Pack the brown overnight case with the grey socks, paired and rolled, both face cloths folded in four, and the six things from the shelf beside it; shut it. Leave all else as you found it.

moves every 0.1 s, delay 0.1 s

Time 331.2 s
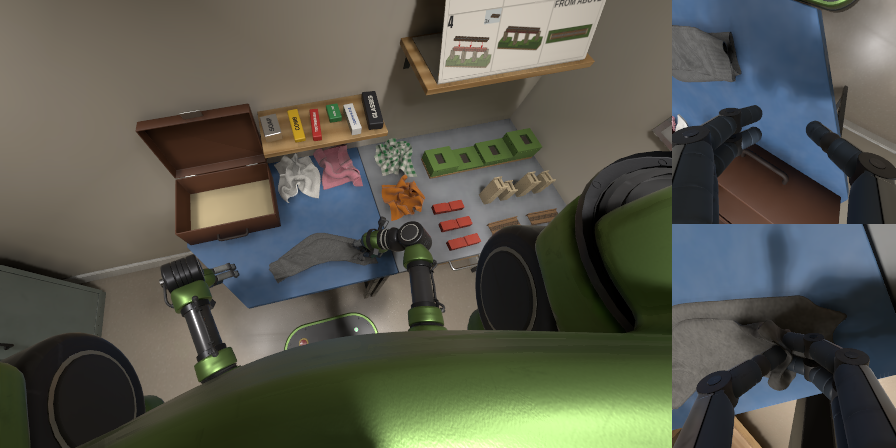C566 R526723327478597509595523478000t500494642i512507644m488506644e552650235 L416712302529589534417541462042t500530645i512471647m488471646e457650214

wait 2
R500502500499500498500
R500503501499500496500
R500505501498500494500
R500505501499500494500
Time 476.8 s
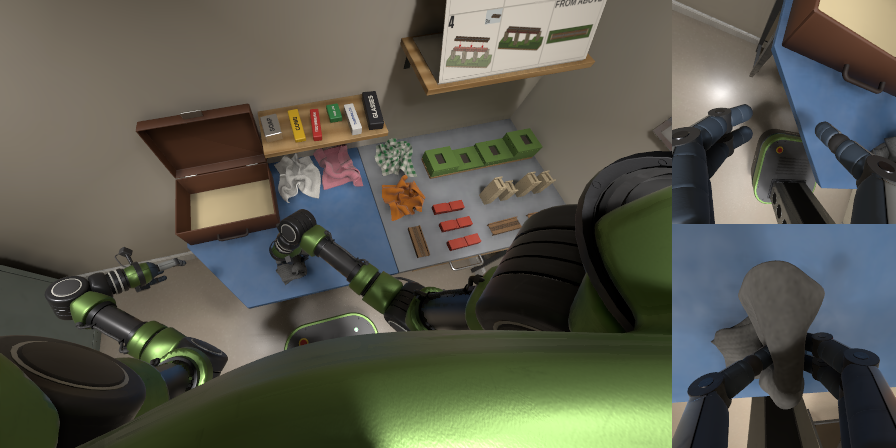C566 R468725319517598507591482538013t500486644i512515646m488515646e544658268 L377709305515591539587469539060t500539645i512462647m488462646e431658241

R493499495508498480500
R492500495509497481500
R492500495509497481500
R492501495509497481500t500506498
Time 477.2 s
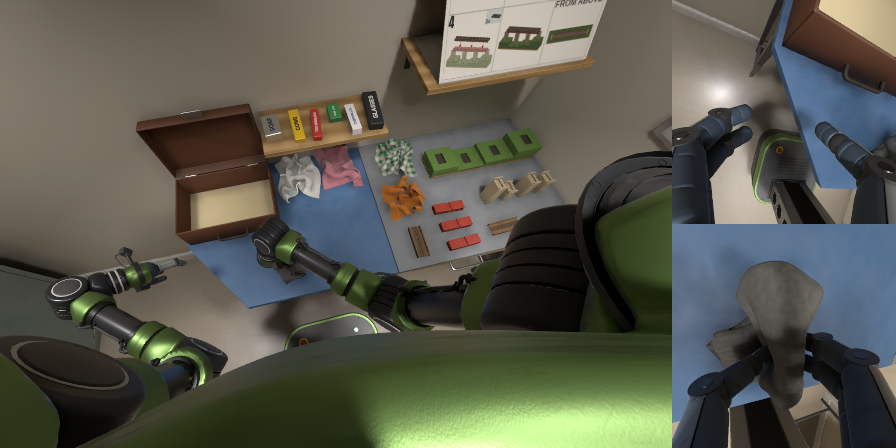C566 R466725318539590518582457537012t500486644i512515646m488515646e535657272 L377709305515591539587469539060t500539645i512462647m488462646e432658241

R492501495509497481500
R492502495509497481500
R491503494510496481500
R491503494510496481500
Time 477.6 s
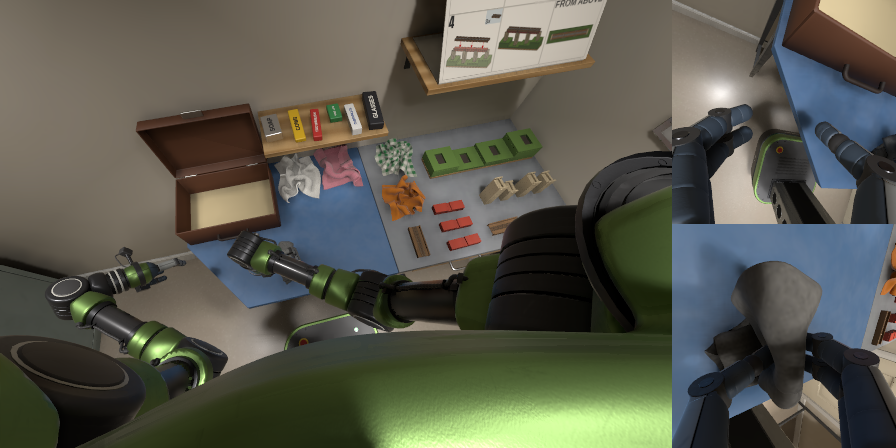C566 R463725317557577529569436534012t500486644i512515646m488515646e523653274 L377709305515591539587469539060t500539645i512462647m488462646e432658241

R490505494509496482500
R490506494508497484500
R492507495507497487500
R494506495506498491500
